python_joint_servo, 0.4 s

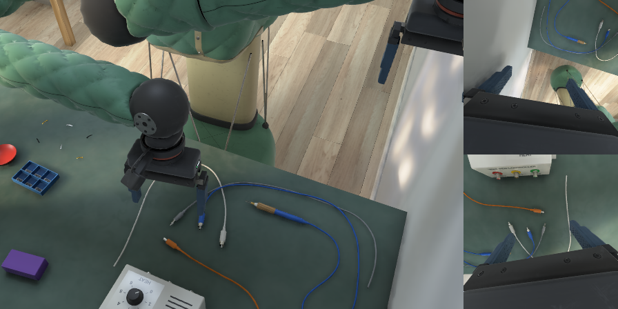R joints 98 8 -89 93 -91 90 -102, 724 219 105, 14 2 -99, 12 -99 0, 110. L joints 107 -19 70 112 -115 -107 -99, 537 575 335, 0 0 -100, 0 -100 0, 110. Torso joints 479. Camera 1098 468 779, -59 -21 -78, -33 94 0
right.servo_j([1.706, 0.139, -1.558, 1.625, -1.583, 1.565, -1.773])
right.gripper.move(0.110)
left.servo_j([1.859, -0.329, 1.215, 1.949, -1.999, -1.867, -1.733])
left.gripper.move(0.110)
torso.move(0.479)

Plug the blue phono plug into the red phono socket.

right.servo_j([1.688, 0.108, -1.569, 1.628, -1.589, 1.557, -1.767])
right.gripper.move(0.070)
